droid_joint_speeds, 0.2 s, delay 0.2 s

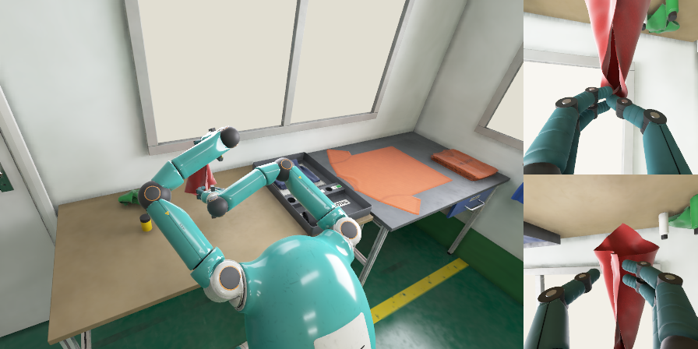R joints 150 19 -87 95 55 -108 23, 542 116 1002, 90 -19 -38, 21 98 -1, 31, tips 0 -24 144, 12 24 146, -12 25 146. L joints 152 60 -69 98 -116 99 162, 613 118 1199, 87 12 -47, -14 99 0, 0, tips 0 3 141, 12 -6 144, -12 -7 145. Torso joints 301. Base. Camera -365 427 1727, 71 -44 -55, -48 -87 8

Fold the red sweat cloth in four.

[0.00, 0.00, 0.00, 0.00, 0.00, 0.00, 0.00, 0.90, 0.000, 0.019, -0.004, 0.000, -0.015, -0.005, 0.000, -0.015, -0.002, 0.00, 0.00, 0.00, 0.00, 0.00, 0.00, 0.00, 1.00, 0.000, 0.000, 0.000, 0.000, 0.000, 0.000, 0.000, 0.000, 0.000, 0.000, 0.000, 0.000, 0.00]
